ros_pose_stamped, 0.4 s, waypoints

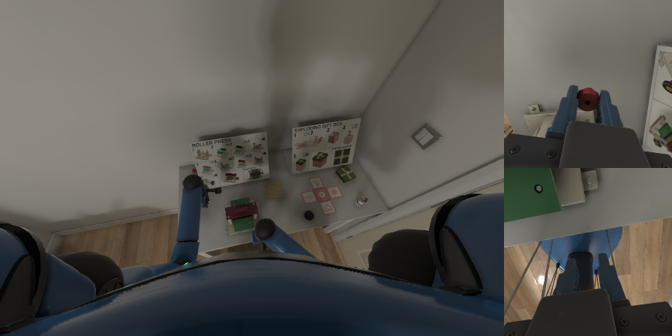R 229 -61 93, 0 0 -100, 14 -99 0, 28. L 422 215 111, 1 1 -100, 99 -15 1, 27. Base. Camera 99 -4 941, 53 -3 -85, -6 -100 0
right_pose: {position: {x: 0.2293, y: -0.0606, z: 0.0930}, orientation: {x: 0.997, y: 0.071, z: 0.001, w: 0.001}}
right_gripper: {position: 0.0277}
left_pose: {position: {x: 0.4222, y: 0.2151, z: 0.1105}, orientation: {x: 0.757, y: 0.654, z: 0.005, w: 0.001}}
left_gripper: {position: 0.0275}
base: {forward: 0.0000, left: 0.0000, turn_left: 0.000}

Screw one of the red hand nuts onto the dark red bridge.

right_pose: {position: {x: 0.2292, y: -0.0599, z: 0.0937}, orientation: {x: 0.997, y: 0.071, z: -0.003, w: -0.004}}
left_pose: {position: {x: 0.3573, y: 0.1391, z: 0.1505}, orientation: {x: 0.485, y: 0.875, z: -0.003, w: -0.001}}
left_gripper: {position: 0.0000}
base: {forward: 0.0000, left: 0.0001, turn_left: 0.000}
